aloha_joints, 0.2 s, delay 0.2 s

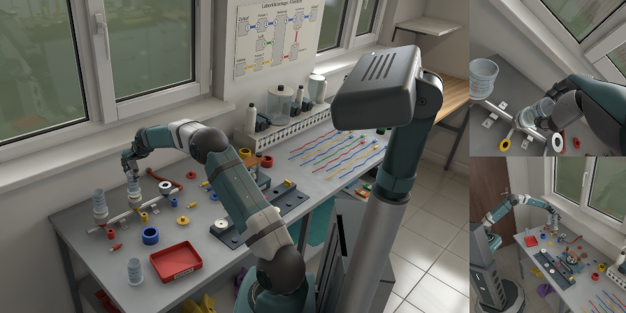R joints 42 49 68 26 0, 609 -477 194, 0 0 -100, 74 -67 0, 36, tips 15 21 124, 21 72 125, 4 71 125. Torso joints 653. Base. Camera 115 641 1025, 9 -85 -53, -99 -14 5
[0.737, 0.857, 1.186, 0.453, 0.001, 0.37, 0.015, 0.021, 0.124, 0.021, 0.072, 0.125, 0.004, 0.071, 0.125, 0.653, 0.000, 0.000, 0.000]

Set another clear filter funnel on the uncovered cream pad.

[0.737, 0.882, 1.188, 0.425, 0.001, 0.22, 0.016, 0.031, 0.122, 0.021, 0.065, 0.124, 0.004, 0.068, 0.124, 0.653, 0.000, 0.000, 0.000]
